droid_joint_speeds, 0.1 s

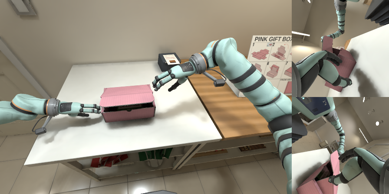R joints 54 58 -21 106 147 -83 -34, 455 -122 1044, 9 49 -87, -24 85 46, 55, tips 13 5 104, 18 73 105, 3 73 105. L joints 77 79 -89 105 -10 42 40, 479 162 908, 27 -52 -81, 15 85 -50, 54, tips 13 -6 105, 18 -73 106, 3 -73 105. Torso joints 205. Base. Head -8 38. Camera 169 -12 1325, 67 -11 -74, -14 -99 2

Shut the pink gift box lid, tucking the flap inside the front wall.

[-0.64, -0.12, 0.27, -0.09, -0.26, 0.14, -0.58, 0.33, 0.000, 0.000, 0.000, 0.000, 0.000, 0.000, 0.000, 0.000, 0.000, -0.04, -0.01, 0.01, -0.02, 0.00, 0.01, -0.04, 0.33, 0.000, 0.000, 0.000, 0.000, 0.000, 0.000, 0.000, 0.000, 0.000, 0.000, 0.000, 0.000, 0.00, 0.00, 0.00]
